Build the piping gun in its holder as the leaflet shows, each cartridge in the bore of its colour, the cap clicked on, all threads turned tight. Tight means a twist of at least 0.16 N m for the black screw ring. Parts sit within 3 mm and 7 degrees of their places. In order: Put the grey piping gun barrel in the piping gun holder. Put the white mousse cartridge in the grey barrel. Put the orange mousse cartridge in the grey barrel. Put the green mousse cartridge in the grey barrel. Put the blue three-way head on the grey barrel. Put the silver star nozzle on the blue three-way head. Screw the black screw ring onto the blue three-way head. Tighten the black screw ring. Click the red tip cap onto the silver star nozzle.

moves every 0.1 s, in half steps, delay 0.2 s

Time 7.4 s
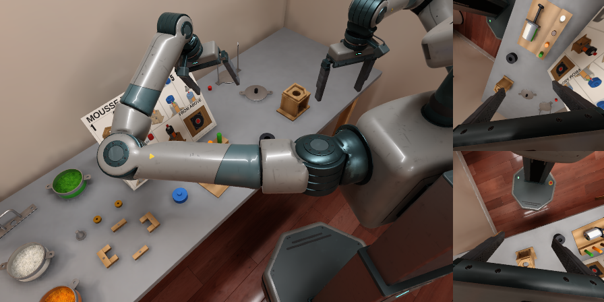C552 R586658427500600500404500471128e652605478 L491655437534591524406533509128e440632349

L536486509490514515500e512454558
L532484508490512515500e514448555
L526484506490512518500e515446551
L522482505490510518500e516446547
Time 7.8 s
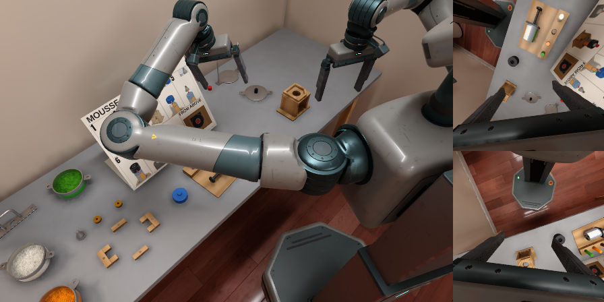C552 R586658427500600500404500471128e652604478 L497654440529594515405527515128e442625359

L519482502490510518500e517446542
L516480500492508516500e518446538
L511480499492508516500e518448532
L510480498493506518500e517448527
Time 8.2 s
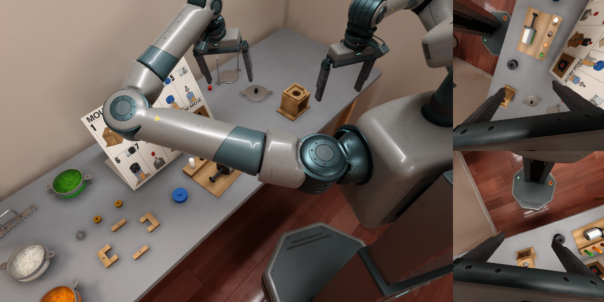C552 R586658427500600500404500471128e652604478 L501652441520598509404518520128e444617367

L507482498495504516500e518452525
L504482498495504516500e518452522
L503482497494502513500e516456515
L501482496494502513500e516458515
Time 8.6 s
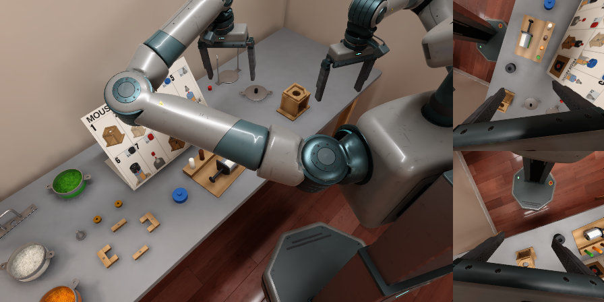C552 R586658427500600500404500471128e652604478 L502649441512599504403510522128e447608371

L501484496496500512500e514464511
L500486497497500510500e512470510
L500488497498500509500e512474510
L500490497498500509500e509480508
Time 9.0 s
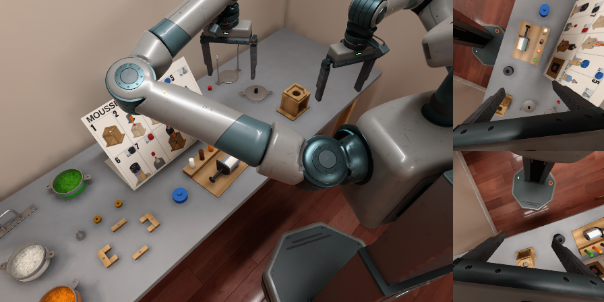C552 R586658427500600500404500471128e652604478 L501647440505600501403504523128e449601373

L501492496e508484506
hold
L503494497
hold
